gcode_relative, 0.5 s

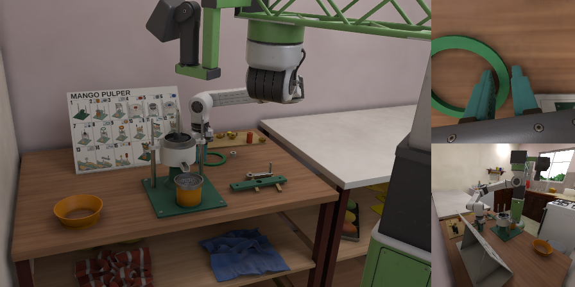R 730 -207 16, -1 0 -100, 36 93 0, 24. Base. Camera -175 910 703, 55 -74 -40, -79 -61 4

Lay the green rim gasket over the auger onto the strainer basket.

G91 G1 X0.0 Y0.0 Z0.0 A0.0 B0.0 C0.0 S0.3
